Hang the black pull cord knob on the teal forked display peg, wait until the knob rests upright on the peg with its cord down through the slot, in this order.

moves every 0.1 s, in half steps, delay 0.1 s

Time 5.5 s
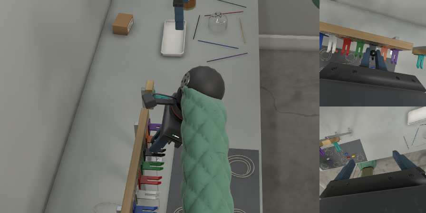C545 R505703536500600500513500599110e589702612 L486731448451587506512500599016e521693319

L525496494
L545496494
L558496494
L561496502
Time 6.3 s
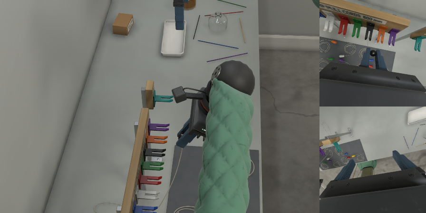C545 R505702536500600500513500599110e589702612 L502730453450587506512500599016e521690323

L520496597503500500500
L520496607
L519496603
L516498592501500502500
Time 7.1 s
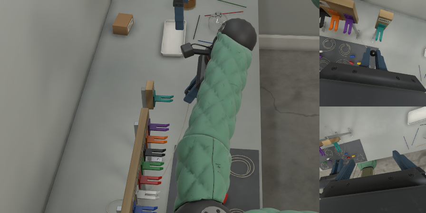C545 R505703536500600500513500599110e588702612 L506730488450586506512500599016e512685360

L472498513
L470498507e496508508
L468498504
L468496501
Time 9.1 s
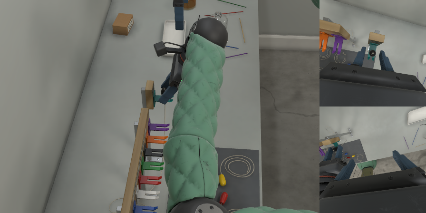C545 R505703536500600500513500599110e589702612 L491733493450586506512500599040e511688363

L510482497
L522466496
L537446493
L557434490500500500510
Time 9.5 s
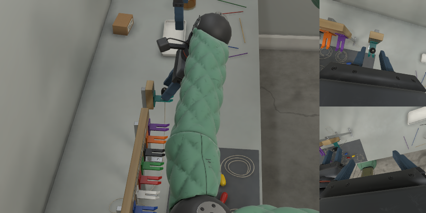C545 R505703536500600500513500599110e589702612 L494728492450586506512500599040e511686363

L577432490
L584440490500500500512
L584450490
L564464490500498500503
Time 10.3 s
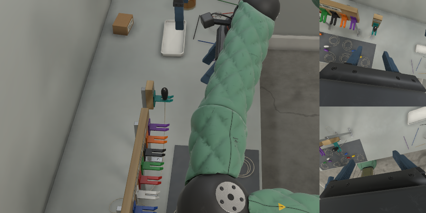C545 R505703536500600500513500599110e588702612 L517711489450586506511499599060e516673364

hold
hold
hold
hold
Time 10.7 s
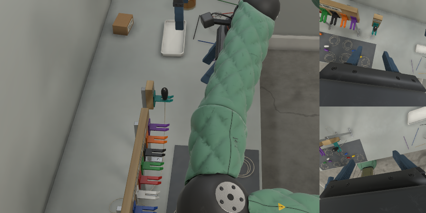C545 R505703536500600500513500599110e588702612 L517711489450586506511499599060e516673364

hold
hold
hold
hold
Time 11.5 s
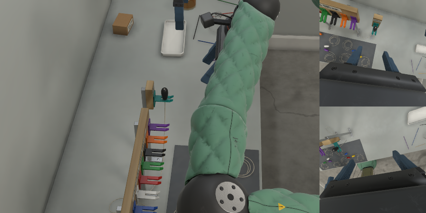C545 R505703536500600500513500599110e588702612 L517711489450586506511500599060e516673364

hold
hold
hold
hold
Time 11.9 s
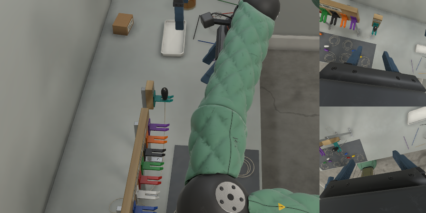C545 R505703536500600500513500599110e588702612 L517711489450586506511500599060e516673364

hold
hold
hold
hold
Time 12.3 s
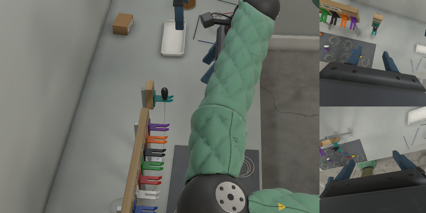C545 R505703536500600500513500599110e588702612 L517711489450586506511500599060e516673364

hold
hold
hold
hold
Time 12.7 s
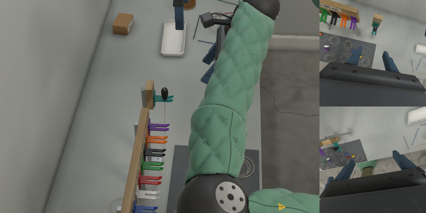C545 R505703536500600500513500599110e588702612 L517711489450586506511499599060e516673364

hold
hold
hold
hold
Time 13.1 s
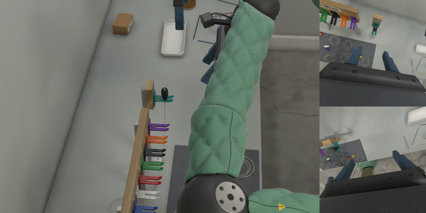C545 R505703536500600500513500599110e588702612 L517711489450586506511499599060e516673364

done
